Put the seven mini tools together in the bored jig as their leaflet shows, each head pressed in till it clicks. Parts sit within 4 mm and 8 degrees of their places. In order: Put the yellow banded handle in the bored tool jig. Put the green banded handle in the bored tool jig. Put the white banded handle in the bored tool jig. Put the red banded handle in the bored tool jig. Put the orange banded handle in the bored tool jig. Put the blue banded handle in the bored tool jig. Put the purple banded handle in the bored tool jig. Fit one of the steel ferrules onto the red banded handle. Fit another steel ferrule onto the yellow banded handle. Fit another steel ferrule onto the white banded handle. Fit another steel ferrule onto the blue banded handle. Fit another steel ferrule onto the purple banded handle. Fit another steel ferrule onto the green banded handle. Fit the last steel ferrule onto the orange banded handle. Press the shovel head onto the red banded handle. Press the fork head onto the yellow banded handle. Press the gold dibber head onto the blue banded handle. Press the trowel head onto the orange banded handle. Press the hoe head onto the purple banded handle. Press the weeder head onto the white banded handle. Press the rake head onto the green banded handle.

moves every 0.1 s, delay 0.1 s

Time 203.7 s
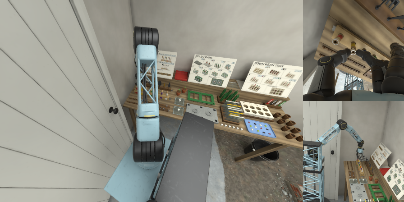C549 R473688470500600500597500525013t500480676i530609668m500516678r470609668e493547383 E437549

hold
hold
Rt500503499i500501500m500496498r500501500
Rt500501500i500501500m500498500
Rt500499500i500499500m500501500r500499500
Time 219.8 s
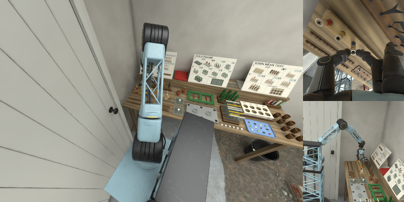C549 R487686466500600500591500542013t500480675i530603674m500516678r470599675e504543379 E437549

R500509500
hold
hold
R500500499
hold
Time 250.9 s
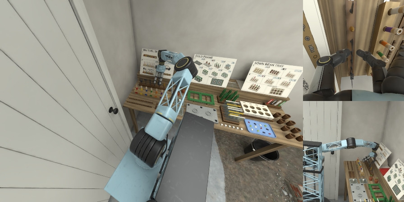C549 R526683495497599490471489405016t500479676i530625657m500518678r470624657e555589392 E437549

hold
hold
R500505500
R500512500
R500521500
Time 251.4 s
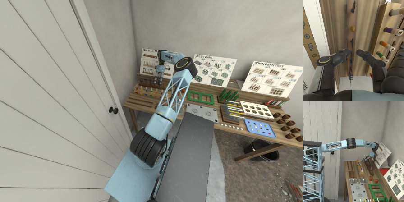C549 R526684495497599490473489404016t500479676i530625657m500518678r470624657e555590392 E437549

R500527499
R500526499
R500521500
R500514500
R500509500t500501500m500498500
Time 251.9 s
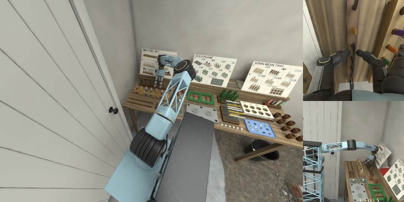C549 R526696495497599489473489404016t500479676i530625657m500518678r470624657e555595394 E437549

R500505499t500504500m500495500
R499503499
Rt500504500m500495500
R500500500t500504500m500495500
Rt500504500m500495500
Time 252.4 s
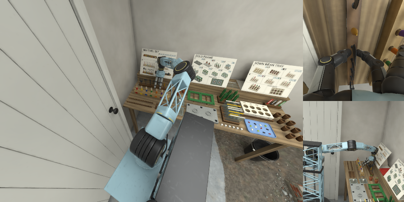C549 R526699494497599490473489404008t500482676i530625657m500514678r470624657e555597394 E437549

Rt500504500m500495500
Rt500504500m500496500
Rt500499500m500499499
Rt500508496i500496503m500485492r500497503
Rt500518491i500493506m500471483r500493506
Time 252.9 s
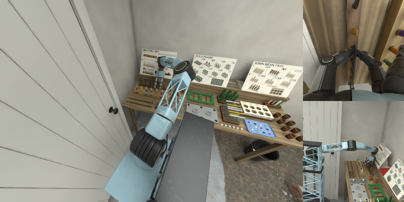C549 R526699495497599490473489404000t500486676i530625657m500509678r470624657e555597394 E437549

R500499500t500525487i500493506m500464477r500493506
R500493500i500492506m500465478r500492506e503499497
R500486500t500523488i500492506r500492506
R500479499i500492506r500492506
R498472499i500492505r500492505
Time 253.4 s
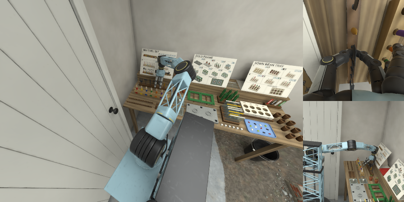C549 R526696495497599490473489404000t500488675i530613666m500507677r470613666e556596394 E437549

R493462498i500492505r500492505
R485453495i500492505r500493504e495475493
R471450491i500492505r500493504e492472493
R459454488
R447463485r500495502
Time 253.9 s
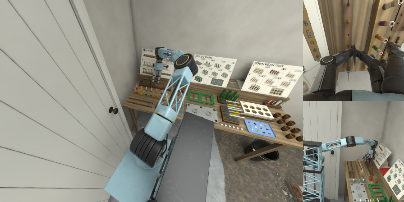C549 R517673492497599490473490404000t500488675i530601674m500507677r470602673e553584391 E437549

R441471483
R439479482r500496501
R437486482r500496502e479487502
R435493481e478492505
R436498481
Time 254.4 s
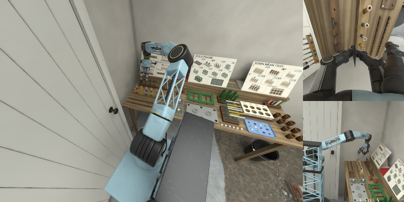C549 R485661483498600490473490404000t500488675i530599675m500507677r470596676e542571390 E437549

R442503483
R451507485
R468509490
R484508495
R494506498
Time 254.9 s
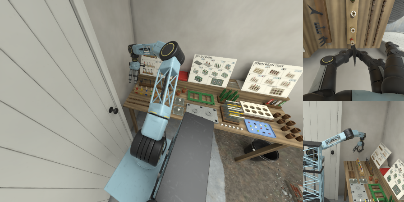C549 R460664475498599490473490404000t500488675i530599675m500507677r470594677e531568393 E437549

R497503499
hold
R499500499
hold
hold
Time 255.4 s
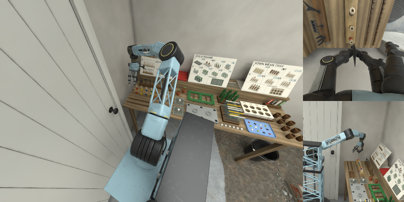C549 R458665475497599490473490404000t500488675i530599675m500507677r470594677e530569393 E437549

hold
R499511500500498500500e502507503
R499521499501497499500e502511506
R499519499e501508504
R500509499500499500500
R500506499
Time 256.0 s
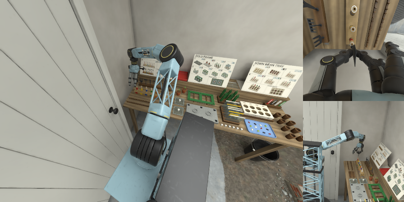C549 R458672474498600490475490404000t500488675i530599675m500507677r470594677e530572395 E437549

R500508500
R500509500
R500508499
R500511499
R500514500
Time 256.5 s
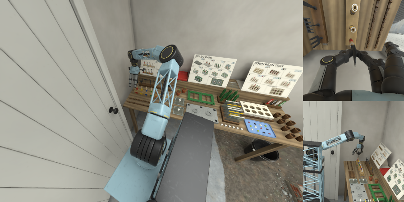C549 R458675475498600490476490403000t500488675i530599675m500507677r470594677e530574396 E437549

R500514500
R501516500
R501514500
hold
R500511499
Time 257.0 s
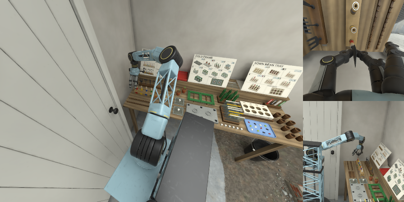C549 R458679475498600491476490403000t500489674i530599675m500507676r470594677e530575397 E437549

hold
R500510500
R501505500
R501500499t500516492m500472485
R500500499t500506498m500490496
Rt500500499m500499500
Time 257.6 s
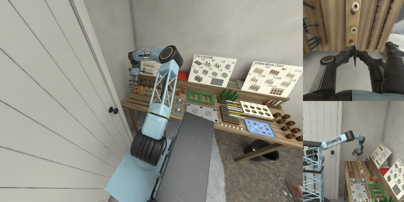C549 R458678475498600490476490403000t500488674i530599675m500507677r470594677e530575396 E437549

R500500500m500501500
Rt500500499
Rt500500499m500500499
Rt500498500m500502499
Rt500492501i500509495m500509500r500510495
Rt500490501i500514491m500511500r500517491
Rt500493501i500518488m500507501r500517490
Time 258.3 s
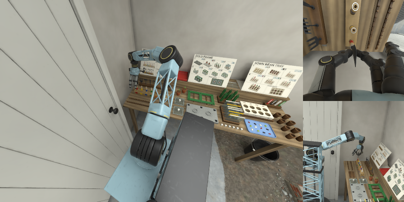C549 R458678474498599490476490403005t500484674i530601674m500512677r470596676e530575396 E437549

R500499500t500497501i500516488r500516489
R500493500t500500501i500512491r500514489
R500486500i500507494r500511491
R500477500e501492496
R500471500t500501500i500502498r500504497e500489494
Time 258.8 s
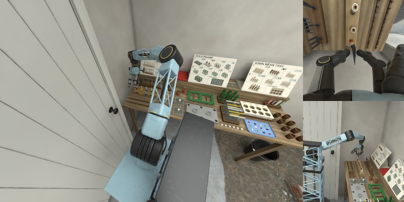C549 R458675475498600490476490403018t500478676i530622659m500520678r470621660e530573396 E437549

R500468500t500503499i500500499m500496499r500501500e499487493
R500468502t500501500i500501499m500499500r500501500e497489494
R504471513e494496499
R508477527500501499500e489506507
R512490543e483521516
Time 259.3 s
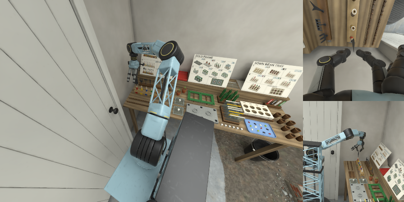C549 R459659477498600491476490403015t500479676i530625657m500518677r470625657e529568393 E437549

R514504554501501500500
R515521556502501500500
R514534551
R510548539502501499500
R507556528503501499500
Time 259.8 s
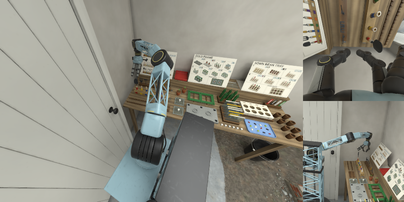C549 R466663503497600491475491404016t500479676i530625657m500518678r470624658e516586404 E437549

R505555516503501499500e497533510
R502548506e504525506
R500535501
R499520499
R500509499
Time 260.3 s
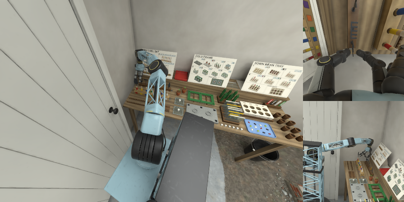C549 R468689511498600493473493404016t500479676i530625657m500518678r470624658e513603410 E437549

R501504499
hold
R500501499
hold
hold
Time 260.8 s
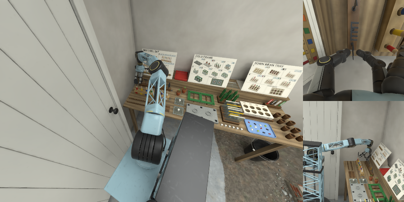C549 R468692510498600494473493404016t500479676i530625657m500518678r470624658e514603410 E437549

hold
R500504501
R499510501
R499515500
R500516500
R500514499
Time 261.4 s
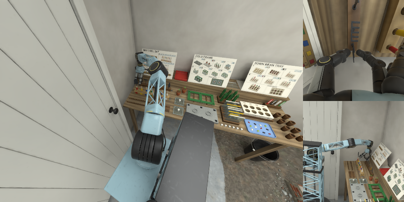C549 R468695511498600494473493404016t500479676i530625657m500518678r470624658e513605410 E437549

R500510500t500502500m500499501
R500505500t500505500m500496500
R500503500
Rt500505500m500495500
Rt500505500m500496500
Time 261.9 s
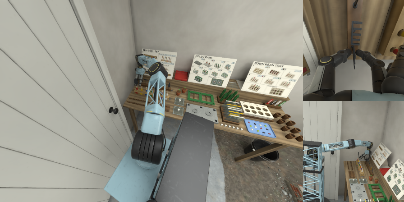C549 R468700511498600494473493404010t500482676i530625657m500515678r470624658e513608411 E437549

Rt500505500m500496500
Rt500505500m500495500
Rt500505500m500495500
Rt500504498i500499501m500494497r500501499
Rt500513493i500494505m500480489r500498502
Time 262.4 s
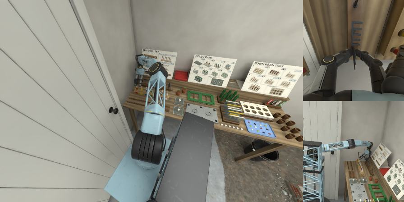C549 R468700511498600494473493404000t500488676i530625657m500511679r470624658e513608411 E437549

Rt500521488i500493506m500467480r500494505
R500499499t500524486i500492506m500464477r500491507
R500493499t500523487i500492506m500464478r500491507
R500486500i500492506r500494504
R500480500i500492505r500497502
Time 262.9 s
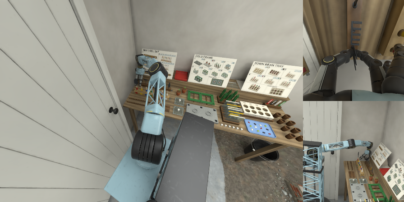C549 R468700511498600494473493404000t500490675i530616664m500509677r470612668e513607410 E437549

R500475499i500492505e502489497
R500464497i500492505e504483495
R501454495i500492505e505474492
R502446487i500492505r500502498e510464488
R502443478i500493504e517459484
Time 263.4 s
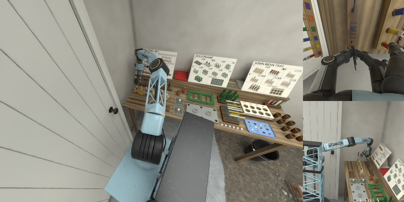C549 R468683510498600494473494404000t500490675i530603672m500509677r470606672e515598408 E437549

R504447466500500500500e528453477
R505456455e534451472
R505472448
R505487446
R505503449
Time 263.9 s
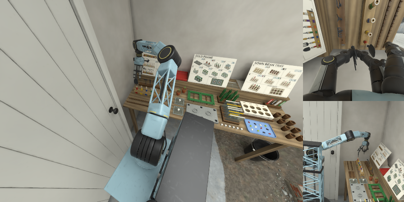C549 R470659490499600496473495404000t500490675i530597676m500509677r470602674e529572395 E437549

R505515455e526484480
R503520469
R501517485
R499510496
R500505499
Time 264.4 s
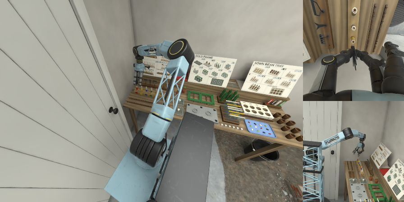C549 R472665471499600495473495404000t500490675i530597676m500509677r470602674e540563386 E437549

R501503499
hold
hold
hold
R501511499497500502500
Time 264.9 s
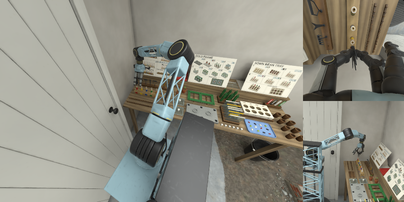C549 R472666471498600494473494404000t500490675i530597676m500509677r470602674e541564386 E437549

R502521499495500503500
R503520501
R501510500499500501500
R499506499
R500507500
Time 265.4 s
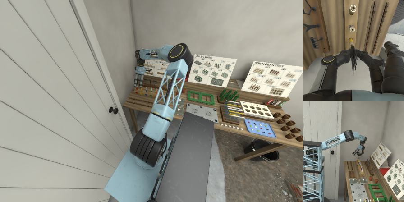C549 R473673470495599489473488404000t500490675i530597676m500509677r470602674e542570389 E437549

R500509500
R500508499
R500511499
R500515500e503509504
R500515500
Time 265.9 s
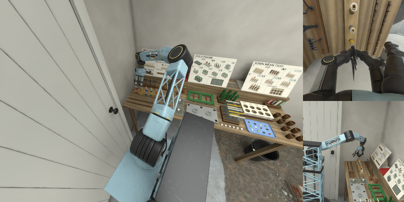C549 R473678471495599490473489404000t500491674i530597676m500509677r470602674e542571390 E437549

R500516499
hold
hold
hold
R501505500
R501500499t500517492m500472485r500505497
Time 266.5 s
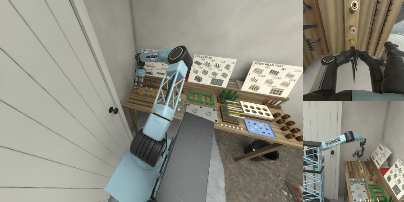C549 R473680471495599490474489404000t500491674i530597676m500509677r470602674e542573391 E437549

R501500499t500506497m500490496r500502499
R500500499t500500499m500500501r500501500
Rt500500499m500501500r500499500
Rt500500499
Rm500500499r500498502
